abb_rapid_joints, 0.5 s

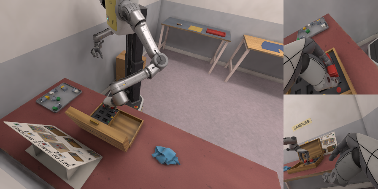R joints -31 31 -22 125 107 -39 -38, 246 -55 163, -13 92 -37, 87 28 41, 21, tips 14 25 134, 16 76 136, 7 47 80, -11 44 71. L joints -13 58 -2 94 96 -67 -64, 361 520 80, -14 -10 -98, -56 83 -1, 15, tips 15 -27 134, 16 -70 136, 7 -47 78, -11 -44 69. Torso joints 916. Base. Camera 552 1110 847, -43 -56 -71, -85 52 10
T_ROB_R: MoveAbsJ [-30.6,30.5,-22.5,125.3,106.7,-39.5,-38.1], vmax, fine, tool0;
T_ROB_R: g_MoveTo 20.8;
T_ROB_R: Set_thumb [14.3,24.9,134.2];
T_ROB_R: Set_index [16.5,76.3,135.8];
T_ROB_R: Set_middle [7.0,47.4,79.8];
T_ROB_R: Set_ring [-10.6,43.5,71.1];
T_ROB_L: MoveAbsJ [-13.2,58.1,-1.7,94.2,96.3,-67.3,-64.2], vmax, fine, tool0;
T_ROB_L: g_MoveTo 15.4;
T_ROB_L: Set_thumb [14.7,-27.2,134.5];
T_ROB_L: Set_index [16.2,-70.3,135.8];
T_ROB_L: Set_middle [6.6,-47.3,78.1];
T_ROB_L: Set_ring [-11.0,-43.6,69.2];
Set_torso [916.1];
Set_base [0.0,0.0,0.0];

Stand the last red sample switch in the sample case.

T_ROB_R: Set_thumb [14.2,24.9,134.2];
T_ROB_R: Set_index [16.4,76.3,135.7];
T_ROB_R: Set_middle [6.9,47.3,79.0];
T_ROB_R: Set_ring [-10.6,43.6,70.4];
T_ROB_L: MoveAbsJ [-11.3,57.5,-2.6,91.6,96.1,-67.9,-65.5], vmax, fine, tool0;
T_ROB_L: g_MoveTo 12.4;
T_ROB_L: Set_thumb [14.5,-28.5,134.1];
T_ROB_L: Set_index [16.2,-67.9,134.8];
T_ROB_L: Set_middle [6.5,-47.4,78.1];
T_ROB_L: Set_ring [-11.0,-43.6,69.1];
